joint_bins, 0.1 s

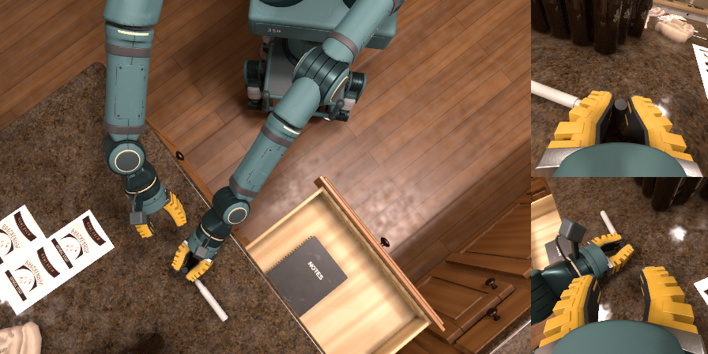R joints 8 35 -9 85 39 27 103, 716 -296 1059, 64 31 -71, 44 -90 1, 47. L joints -32 93 -22 30 142 2 43, 817 -254 948, 81 -47 -36, -50 -87 0, 13. Torso joints 110. Camera 694 -85 1972, -11 -1 -99, -12 99 0

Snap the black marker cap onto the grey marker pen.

128 128 128 128 128 128 128 134 115 119 108 155 142 145 129 19 128
